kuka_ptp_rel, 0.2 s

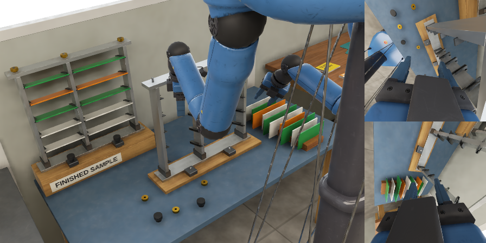R joints 3 -23 128 0 -70 -127, 417 -235 362, 58 -3 -81, 68 56 47, 46. L joints -17 18 98 0 -109 74, 539 77 397, 13 -4 -99, 83 -54 13, 73. Torso joints 840. Base. Camera -483 733 1074, 72 -46 -52, -58 -81 -7

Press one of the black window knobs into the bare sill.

R: PTP_REL {A1 0.02, A2 0.01, A3 0.03, A4 0.01, A5 -0.05, A6 -0.02}
L: PTP_REL {A1 0.01, A2 0.03, A3 -0.08, A4 0.00, A5 0.05, A6 -0.01}
